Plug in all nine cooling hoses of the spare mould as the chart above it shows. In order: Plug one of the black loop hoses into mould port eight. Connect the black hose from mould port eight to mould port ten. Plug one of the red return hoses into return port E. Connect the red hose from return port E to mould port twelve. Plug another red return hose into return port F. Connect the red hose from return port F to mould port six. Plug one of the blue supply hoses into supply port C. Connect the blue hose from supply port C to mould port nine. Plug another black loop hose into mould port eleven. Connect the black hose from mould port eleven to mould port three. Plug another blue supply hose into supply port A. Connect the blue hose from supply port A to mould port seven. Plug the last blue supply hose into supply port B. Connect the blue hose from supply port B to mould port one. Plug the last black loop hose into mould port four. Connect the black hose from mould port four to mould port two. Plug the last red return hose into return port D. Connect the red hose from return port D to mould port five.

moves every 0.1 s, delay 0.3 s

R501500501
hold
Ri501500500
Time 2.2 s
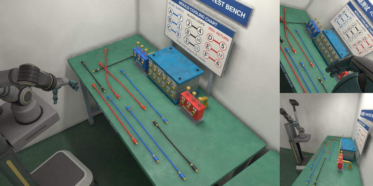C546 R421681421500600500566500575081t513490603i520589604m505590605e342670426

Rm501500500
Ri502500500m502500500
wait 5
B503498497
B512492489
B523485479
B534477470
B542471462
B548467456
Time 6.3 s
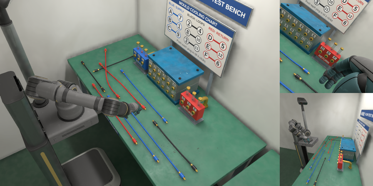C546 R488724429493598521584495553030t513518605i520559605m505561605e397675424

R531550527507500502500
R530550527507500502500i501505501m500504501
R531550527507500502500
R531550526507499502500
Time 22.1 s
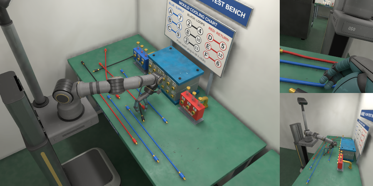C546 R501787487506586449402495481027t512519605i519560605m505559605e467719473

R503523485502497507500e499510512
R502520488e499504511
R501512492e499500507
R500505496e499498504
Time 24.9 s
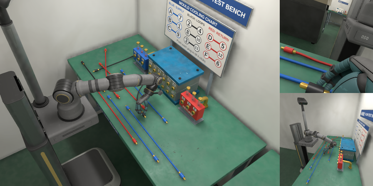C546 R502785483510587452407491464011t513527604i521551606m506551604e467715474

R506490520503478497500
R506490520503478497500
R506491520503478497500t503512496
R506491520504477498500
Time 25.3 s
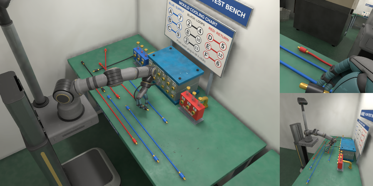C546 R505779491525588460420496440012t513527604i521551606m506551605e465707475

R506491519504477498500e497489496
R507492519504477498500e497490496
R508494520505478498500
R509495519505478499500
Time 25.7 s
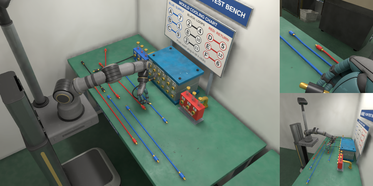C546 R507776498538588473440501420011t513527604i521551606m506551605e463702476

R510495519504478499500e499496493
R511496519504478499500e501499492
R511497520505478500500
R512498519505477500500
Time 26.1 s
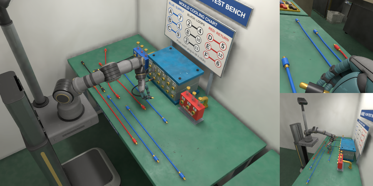C546 R510774505545589488462506408011t513527604i521551606m506551605e462699475

R512499519505477500500
R512501520504477500500t504512496i498489496
R513505521504478501500t504514496m499496499
R514510522504478501500t504513496m499497499
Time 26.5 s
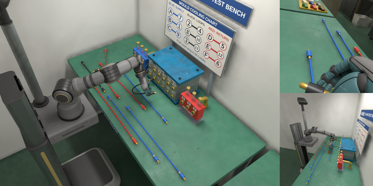C546 R515773514546589507493512401011t513527604i521551606m506551605e462698472

R514515521504480501500t503514495i497488495m499496498
R513519519504482501500t504516494i497487495m500496498
R511519516503485501500t504517493
R509516512503489501500
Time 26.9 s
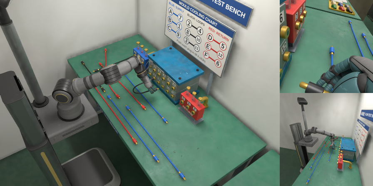C546 R520776522540588524520517403011t514527604i521551606m505551605e463699471

R505509507502493500500t503517494
Rt503514495i498488495m500498499
Rt502511497i498489496m500499500
R500500500
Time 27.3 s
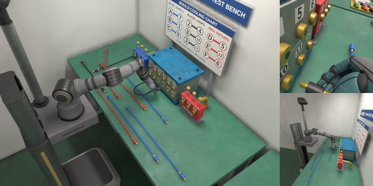C546 R523782528534588533536520409011t515528604i520551606m505550604e464703471

hold
hold
hold
R504499501499499502500
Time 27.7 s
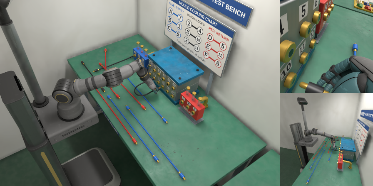C546 R523782528534588535538521410012t514527604i521551606m505551605e465704471

R507499502498498503500
R508500503
R507500503
R506500503
R505499504500501500500
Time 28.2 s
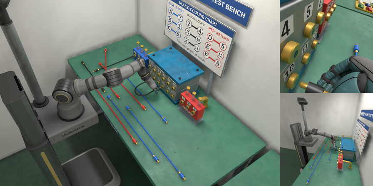C546 R525782529531589534539520410012t514527604i520551606m505551605e465704472

R504499503
hold
Rt504514496i498488496m500497499
Rt504516494i497487495m500496498
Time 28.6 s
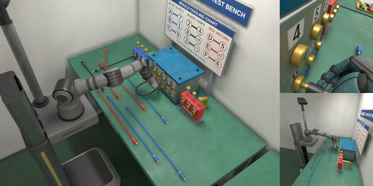C546 R527783530531589533538520410012t514527604i520551606m505551605e465706474

Rt505517494i497486495m500495498
Rt505520492i497485494m499494497
R503500501t505523490i497483493m499492497
R505501503t505524489
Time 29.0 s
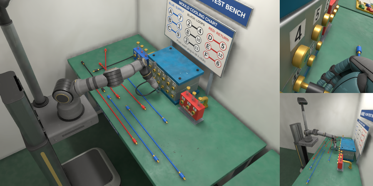C546 R527782530531589533538520410011t513528604i520551606m505551605e465706474

R506501504500501500500t506525489i497481492m500491496
R506501505
R507501505500502500500
R508501506
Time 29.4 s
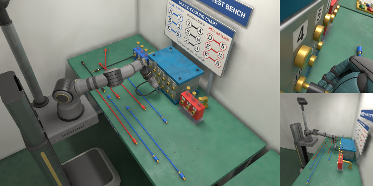C546 R528783531531589533538520410010t513528604i518552606m504551605e465707475

R509501507501502499500
R510501508t504525489i503484494m501489495
R511501509501501499500
R510501510
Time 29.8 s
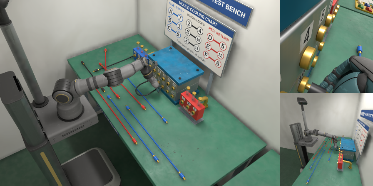C546 R528783531531589532536520409011t511528604i514552605m504551605e465708477

hold
hold
hold
R503501503500500500500
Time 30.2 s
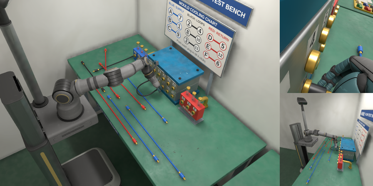C546 R530783532532589532534520408010t510530603i519552606m505553605e465710478

R500500498
R499500497
R499500498t504518493i499487496m499490496
Rt500507498i499496499m499497499
Rt499500500i499501500m500501500
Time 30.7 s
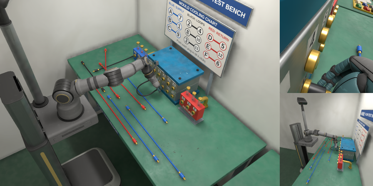C546 R530783532532590531533520408010t511530603i519552606m506552605e465709478

Rt499499500i499502500m500502500
Rt499499500i499502500m500502500
R500500499t499499500i500502500m500503500
Rt500494500i500506500m500506500
Rt501492500i500505499m500505500
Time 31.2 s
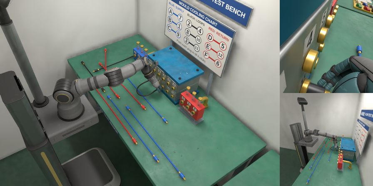C546 R529783531532589531534520408014t511527604i520554606m506554605e465709477

Rt502493500i500503499m500502500
Rt502497500
R499497499i501500500e499495503
R496487496
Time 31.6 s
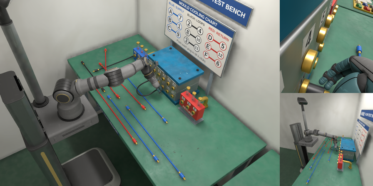C546 R529783531532589531534520408025t511521604i519559606m506559605e465709477

R491475492
R485466486
R478462481
R472462478
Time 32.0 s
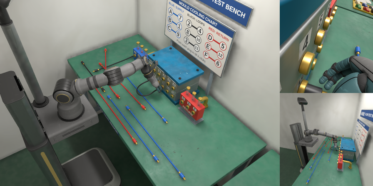C546 R528780530532589531534520408027t513519604i520559605m506559605e465707477

R466465477
R463468476
R462470475
R462471475e472467475
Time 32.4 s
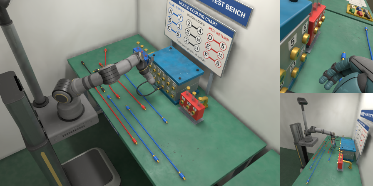C546 R520767524533589532534520408027t513519604i520559605m506559605e461696468

R463472476
R467475479
R473480483
R484488490
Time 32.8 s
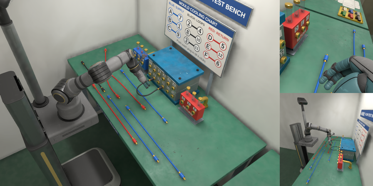C546 R506756515533589532534520408027t513519604i520559605m506559605e453683457

R493495495
hold
hold
hold
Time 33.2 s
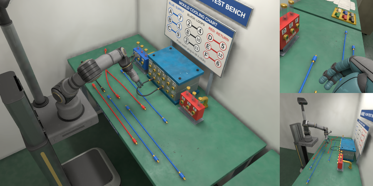C546 R498749510533589532534520408027t513519604i520559605m506559605e444676451

R501499500
R500495501
R499489502501501499500
R497480502503502498500e488490499
R494472503504502496500e481486499
R491465505505502495500e475482499
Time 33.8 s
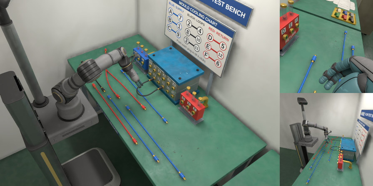C546 R497749510532589532534520408027t513519604i520559605m506559605e443675451

R487461507505503495500e470481501
R483457510504503494500e465479505
R479455512503504493500e460478511
R476454516502505491500e457478518
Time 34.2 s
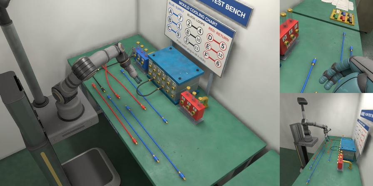C546 R496740511537586535533523408027t513519604i520559605m506559605e437671450

R474455520502509489500e454480527
R473456526502513487500e454483538
R473460534502517486500e457488550
R473469542502519486500e464494560
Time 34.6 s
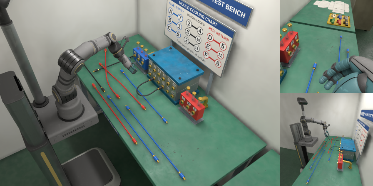C546 R489723515546581537530524408027t513519604i520559605m506559605e423663454

R472484548502520487500e473502566
R471502552502521489500e483510569
R470524552501521493500e495519570
R471544549501521499500m500501500e507526568
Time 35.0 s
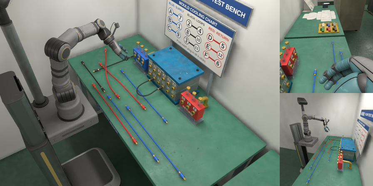C546 R479708526565571528516523404027t513519604i520559605m506559605e408658470

R472559542500521504500e517532563
R473569534499522509500e526537556
R473572525499523514500e532541547
R474571516499524517500e537543537
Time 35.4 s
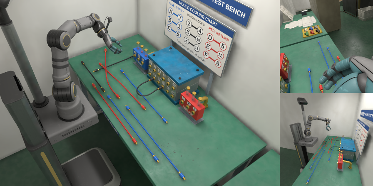C546 R470711542577563512496523403027t513519604i520559605m506559605e405664495

R475564509499524519500e539543528
R477555505498524519500e539542520
R480546502498524520500e537540513
R483536500499523519500e535536507
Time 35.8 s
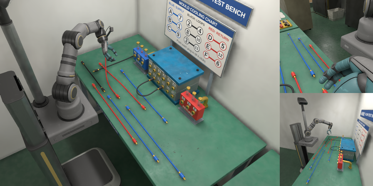C546 R458739554567573487462519409027t513519604i520559605m506560605e416678514

R487527499499521518500e530532502
R490519499499518515500e526528500
R494513499499515513500e520523499
R496508499499511510500e515517498
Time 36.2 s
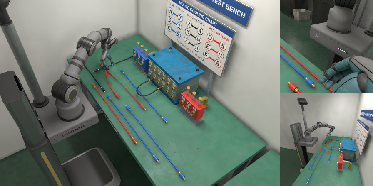C546 R449758555541586468434504425027t513519604i520559605m506560605e429693519

R498505499500507506500
R499502499500503503500
hold
hold
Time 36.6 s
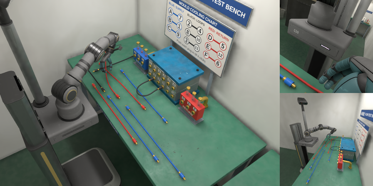C546 R446764555518590461420490440027t513519604i520559605m506560605e437702519

hold
hold
hold
R501500498
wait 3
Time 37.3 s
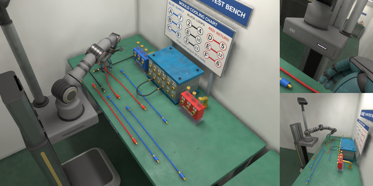C546 R445764555515591460419488442027t513519604i520559605m506560605e438703519

hold
B500493500
B501478500
B502464500
R503498496 B502459500
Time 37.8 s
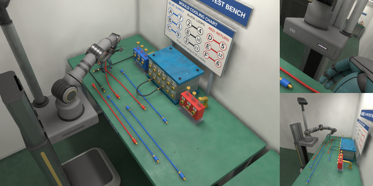C546 R445765555515591460419488442027t513519604i520559605m506560605e438703519

B501464500
B501477500
hold
hold
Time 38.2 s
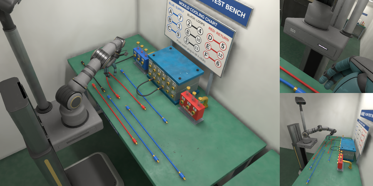C546 R453764543515591460419488442027t513519604i520559605m506560605e446702508

hold
hold
hold
R502513495e507505497
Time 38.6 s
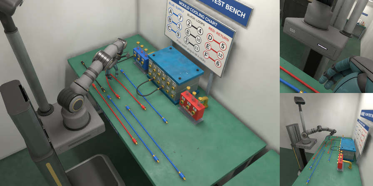C546 R456764539515591460419488442027t513519604i520559605m506560605e449703503

R503527490e514511494
R505537487e517517493
R505539487
R505539487
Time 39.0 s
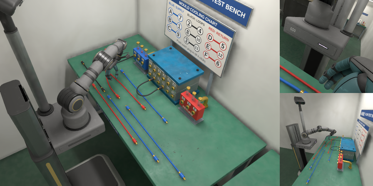C546 R456767538515590460419488442027t513519604i520559605m506560605e450703503

R505537487
R503525491
R502512496
hold
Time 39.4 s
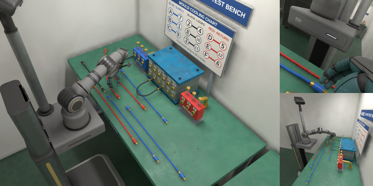C546 R458781534515590460419488442027t513519604i520559605m506560605e455709501

R501500499
hold
R501501498
R501509494501500501500
R502518490502499502500
R503522488
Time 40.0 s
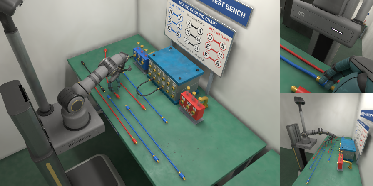C546 R459786532515590460419488442027t513519604i520559605m506560605e456712501

R503520490
R502513494
R502505497
Rt500501500i500497500m500497500
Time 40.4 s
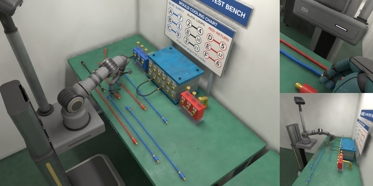C546 R459791530514591462420488442027t513519604i520559605m506560605e457713500

Rt500507501i500491500m500492500
R501502498t500504501i500496500m500496500
Rt500505499i499497499m500498499
Rt500513496i499494498m499494498
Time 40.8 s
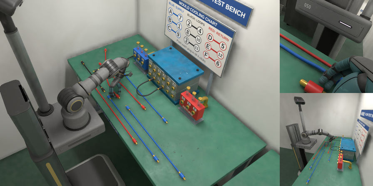C546 R459794529514591462420488441027t513520604i520559605m506560605e458714499

Rt501519493i498490497m499491496
hold
Rt501514495i498489497m500494498
hold
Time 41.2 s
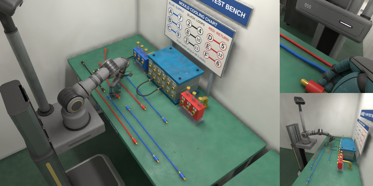C546 R460794528514591462420488441015t514526604i520553605m505553604e458714499

hold
hold
R500487499503500497500
R500472498506500493500e507469484
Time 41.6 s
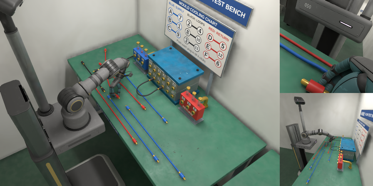C546 R460794528514591462420488441011t514528603i519553605m505551604e458714499

R499456498508501489500t501512497i499491497m500496499e506455478
R499449498509501488500t501509497i499493497m500498499
R498446498510500487500t501511496i499492497m500497498
R498446498510500486500t501514495i499491497m499496498
